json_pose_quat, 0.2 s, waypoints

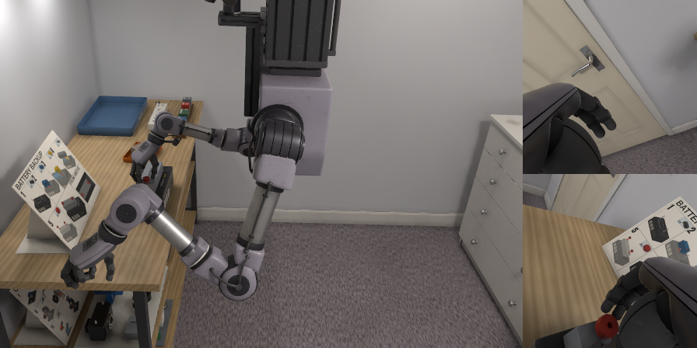R 482 -344 151, 0 -2 -100, 74 67 -1, 34, tips 15 22 124, 23 71 126, 5 72 125, -11 40 66, -27 38 59. L 469 349 281, -1 0 -100, -96 -26 0, 60, tips 15 -9 124, 24 -84 125, 5 -84 125, -11 -40 66, -27 -37 59. Base. Camera 110 1257 1099, -3 -87 -50, -100 1 4
{"right": {"position": [0.482, -0.344, 0.151], "rotation": [0.004, 0.404, 0.915, -0.009], "gripper": 0.034, "thumb": [0.015, 0.022, 0.124], "index": [0.023, 0.071, 0.126], "middle": [0.005, 0.072, 0.125], "ring": [-0.011, 0.040, 0.066], "little": [-0.027, 0.038, 0.059]}, "left": {"position": [0.469, 0.349, 0.281], "rotation": [0.001, 0.795, -0.607, -0.002], "gripper": 0.060, "thumb": [0.015, -0.009, 0.124], "index": [0.024, -0.084, 0.125], "middle": [0.005, -0.084, 0.125], "ring": [-0.011, -0.040, 0.066], "little": [-0.027, -0.037, 0.059]}, "base": [0.000, 0.000, 0.000]}

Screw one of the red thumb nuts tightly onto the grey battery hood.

{"right": {"position": [0.483, -0.344, 0.152], "rotation": [0.000, 0.183, 0.983, -0.004], "gripper": 0.024, "thumb": [0.015, 0.028, 0.125], "index": [0.022, 0.065, 0.126], "middle": [0.005, 0.066, 0.125]}}
